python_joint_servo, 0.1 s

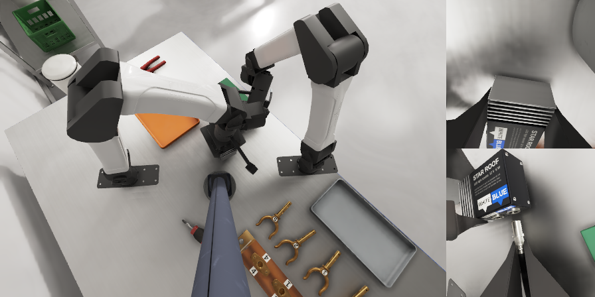R joints 28 25 117 68 56 93, 207 -72 22, -62 30 -72, 78 37 -52, 9. L joints 78 18 105 60 100 102, 116 -31 22, 16 9 -98, -40 92 2, 60. Camera -104 -4 619, 36 -2 -93, -7 -100 0
right.servo_j([0.494, 0.429, 2.043, 1.181, 0.981, 1.626])
right.gripper.move(0.009)
left.servo_j([1.362, 0.322, 1.831, 1.047, 1.743, 1.776])
left.gripper.move(0.060)

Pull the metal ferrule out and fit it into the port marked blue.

right.servo_j([0.510, 0.429, 2.043, 1.172, 0.973, 1.638])
right.gripper.move(0.000)
left.gripper.move(0.050)
